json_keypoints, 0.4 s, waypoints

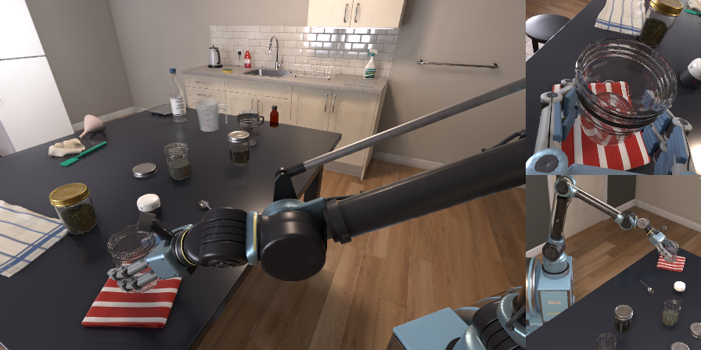R 1011 -316 83, 66 -52 -54, -62 -79 0, 78. Camera 884 129 514, -26 -82 -50, -95 30 0
{"arm": {"points": [931.6, -254.0, 147.8, 1041.4, -277.7, 83.2, 981.1, -354.7, 83.1]}}

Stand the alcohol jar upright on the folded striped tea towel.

{"arm": {"points": [931.6, -253.8, 139.2, 1037.7, -282.2, 74.7, 984.9, -349.9, 74.6]}}
